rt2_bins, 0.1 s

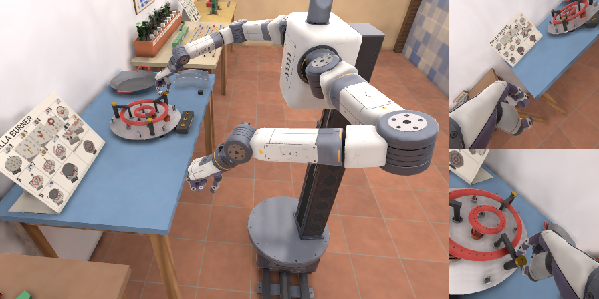R 660 -388 114, 0 0 -100, 99 -14 0, 3, tips 3 34 124, 28 58 125, 6 45 69, -10 42 61, -22 41 55. L 420 410 223, 0 -1 -100, -94 34 0, 25, tips 15 -27 124, 24 -67 126, 7 -67 126, -10 -40 66, -21 -40 60. Base. Camera 380 981 819, -2 -78 -63, -100 3 -1

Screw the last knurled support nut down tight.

0 128 128 128 128 128 128 255 129 127 127 127 129 128 128 128 128 128 128 128 128 128 128 128 128 128 128 128 128 189 128 128 128 128 128 128 128 128 128 128 128 128 128 128 128 128 128 128
